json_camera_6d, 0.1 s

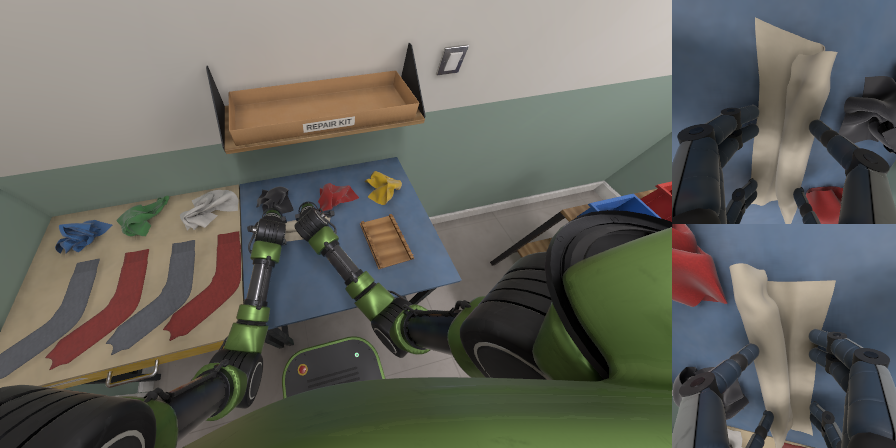R -97 8 925, -6 31 95, 21 93 -29, 55, tips 0 -37 145, 12 35 147, -12 35 146. L -214 30 911, -6 31 95, -23 -93 29, 55, tips 0 37 145, 12 -35 146, -12 -35 147. Base. Camera 1604, 0 -52 -85
{"right": {"position": [-0.097, 0.008, 0.925], "rotation": [0.977, -0.178, 0.118, 0.205, 0.934, -0.293], "gripper": 0.055, "thumb": [0.000, -0.037, 0.145], "index": [0.012, 0.035, 0.147], "middle": [-0.012, 0.035, 0.146]}, "left": {"position": [-0.214, 0.030, 0.911], "rotation": [-0.971, 0.201, -0.128, -0.230, -0.928, 0.292], "gripper": 0.055, "thumb": [0.000, 0.037, 0.145], "index": [0.012, -0.035, 0.146], "middle": [-0.012, -0.035, 0.147]}, "base": [0.000, 0.000, 0.000]}

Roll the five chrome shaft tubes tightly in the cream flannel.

{"right": {"position": [-0.096, 0.010, 0.924], "rotation": [0.977, -0.178, 0.118, 0.205, 0.934, -0.294], "gripper": 0.055, "thumb": [0.000, -0.037, 0.145], "index": [0.012, 0.035, 0.147], "middle": [-0.012, 0.035, 0.146]}, "left": {"position": [-0.213, 0.032, 0.910], "rotation": [-0.971, 0.200, -0.128, -0.230, -0.928, 0.293], "gripper": 0.055, "thumb": [0.000, 0.037, 0.145], "index": [0.012, -0.035, 0.146], "middle": [-0.012, -0.036, 0.147]}, "base": [0.000, 0.000, 0.000]}
